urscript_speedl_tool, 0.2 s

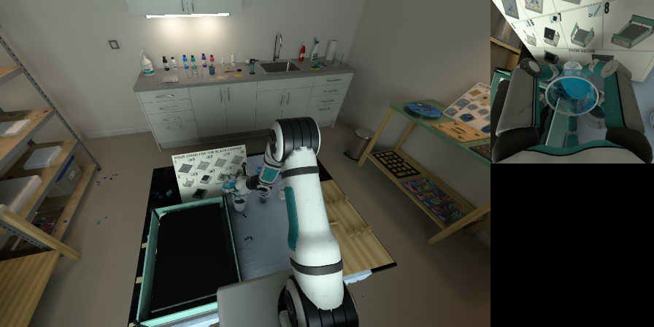R -69 795 641, -62 66 42, 54 75 -37, 61, tips 0 -38 146, 36 -11 146, 22 32 147, -23 31 146, -36 -11 146. Base. Camera 961, 0 70 72, 100 0 0

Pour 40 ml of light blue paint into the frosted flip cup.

speedl(in_tool([0.000, 0.000, 0.000, 0.00, 0.00, 0.00]), a=5)
rq_move(181)
set_thumb([0.000, 0.000, 0.000])
set_index([0.000, 0.000, 0.000])
set_middle([0.000, 0.000, 0.000])
set_ring([0.000, 0.000, 0.000])
set_little([0.000, 0.000, 0.000])
set_base([0.000, 0.000, 0.00])
